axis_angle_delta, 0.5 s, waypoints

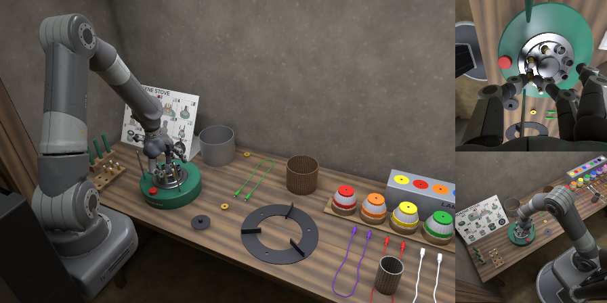R 521 132 928, 4 0 -100, 100 -1 4, 7, tips 0 -17 176, 30 95 176, 0 12 178, -30 94 176. Base. Camera -260 -648 1764, 69 43 -58, 47 -88 -8

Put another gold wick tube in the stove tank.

position: 0.0 0.0 0.0; gripper: 1.5; thumb: 0.0 -0.5 0.0; index: 0.0 0.0 0.0; middle: 0.0 0.5 0.1; ring: 0.0 0.0 0.0
